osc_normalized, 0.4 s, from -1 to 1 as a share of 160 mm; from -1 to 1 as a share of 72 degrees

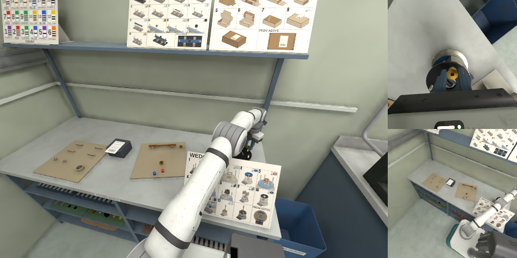R -231 -670 159, 0 1 -100, -78 63 1, 25. Base. Head -77 36. Camera -58 64 780, 18 -79 -59, -98 -22 0

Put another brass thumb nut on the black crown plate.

[-0.002, -0.001, -0.023, 0.000, 0.000, 0.000, 0.75, 0.000, 0.000, 0.000, 0.000, 0.000]
